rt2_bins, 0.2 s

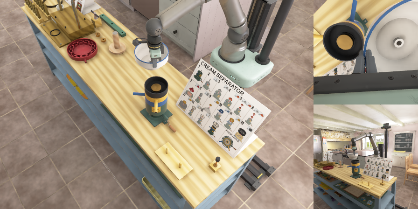R 576 -88 1135, 0 0 -100, -50 -86 0, 2. Base. Camera 1159 660 2049, -38 -47 -80, -78 62 0

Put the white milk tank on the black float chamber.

0 144 157 145 128 128 128 255 128 128 128
